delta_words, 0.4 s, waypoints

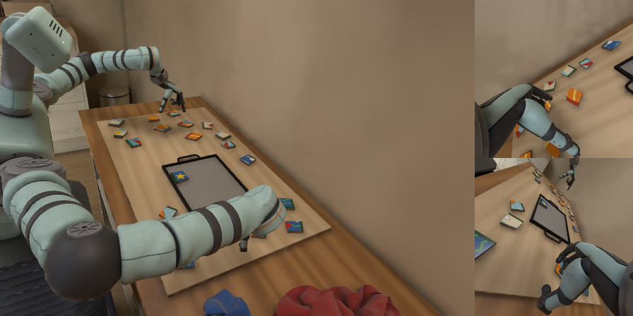R 61 552 514, 0 100 0, -5 0 100, 30, tips 12 10 91, 13 69 92, 6 36 62. L -193 504 1076, -2 96 -27, -75 -19 -63, 61, tips 13 11 103, 13 -89 104, 5 -37 62. Base. Camera 627, 5 54 84, 100 -10 0

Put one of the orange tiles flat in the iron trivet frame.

R right 0 open 1t500500500i500500500m500501500 L right 25 up 8 away 2 tipaway 10 ccw 4 tipleft 1 open 1t500500500i500500500m500501500 B500500500
